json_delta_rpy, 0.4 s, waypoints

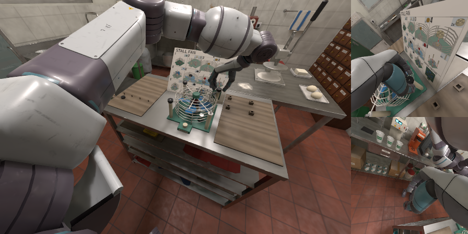R 620 -440 284, 0 0 -100, -100 9 0, 36, tips 21 30 153, 30 86 155, 6 86 155. L 817 298 146, 1 -1 -100, 18 -98 1, 34, tips 21 -31 153, 30 -85 154, 6 -85 155. Base. Head 45 45. Camera 215 57 496, 50 50 -70, 71 -71 0

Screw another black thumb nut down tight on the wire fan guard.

{"right": {"position": {"x": -0.2, "y": 0.4, "z": 0.5}, "thumb": {"thumb_x": -0.6, "thumb_y": 0.3, "thumb_z": 0.0}, "index": {"index_x": 0.0, "index_y": 0.0, "index_z": 0.1}, "middle": {"middle_x": -0.1, "middle_y": -0.3, "middle_z": 0.0}}, "left": {"position": {"x": -0.6, "y": -0.3, "z": 0.0}, "rotation": {"roll": 0.5, "pitch": 0.5, "yaw": 16.5}, "grip": 0.17, "thumb": {"thumb_x": 0.1, "thumb_y": -7.5, "thumb_z": 0.0}, "index": {"index_x": 0.0, "index_y": 6.9, "index_z": 0.0}, "middle": {"middle_x": 0.0, "middle_y": 8.4, "middle_z": -0.7}}, "base": {"forward": 0.1, "left": 0.0, "turn_left": 0.0}, "head": {"pan": -0.1, "tilt": 0.0}}
